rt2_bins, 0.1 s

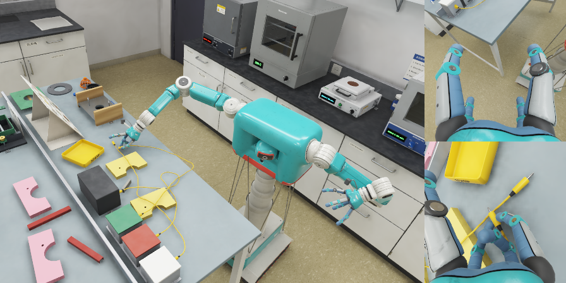R 555 -626 27, 67 -21 -71, -67 21 -71, 67, tips 0 -98 105, 10 0 124, 0 -17 79, -11 0 125. L 239 447 188, 51 -59 -62, -43 -80 40, 126, tips 0 73 123, 73 0 123, 0 -73 123, -73 0 123. Base. Camera 1316 645 1214, -61 -50 -61, -68 73 8

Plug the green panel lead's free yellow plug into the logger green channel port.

0 133 126 127 128 128 127 119 128 128 128 128 128 128 128 128 128 128 128 128 128 128 128 128 128 128 0 128 128 128 128 128 128 128 128 128 128 128 128 128 128 128
